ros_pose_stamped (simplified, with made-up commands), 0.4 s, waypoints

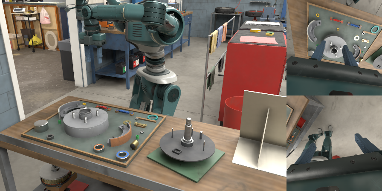R 302 -287 1188, 0 0 -100, 0 -100 0, 110. L 415 168 1135, 1 -1 -100, -59 81 -1, 48. Base. Camera 810 1270 1444, -47 -79 -39, -86 51 0
right_pose: {position: {x: 0.3019, y: -0.2866, z: 1.1877}, orientation: {x: -1.000, y: 0.000, z: 0.000, w: 0.001}}
right_gripper: {position: 0.1100}
left_pose: {position: {x: 0.4147, y: 0.1677, z: 1.1354}, orientation: {x: -0.309, y: 0.951, z: -0.003, w: 0.002}}
left_gripper: {position: 0.0483}
base: {forward: 0.0000, left: 0.0000, turn_left: 0.000}

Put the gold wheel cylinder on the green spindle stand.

right_pose: {position: {x: 0.3020, y: -0.2865, z: 1.1877}, orientation: {x: -1.000, y: 0.000, z: 0.000, w: 0.000}}
left_pose: {position: {x: 0.4136, y: 0.2825, z: 1.0798}, orientation: {x: -0.522, y: 0.853, z: -0.003, w: -0.001}}
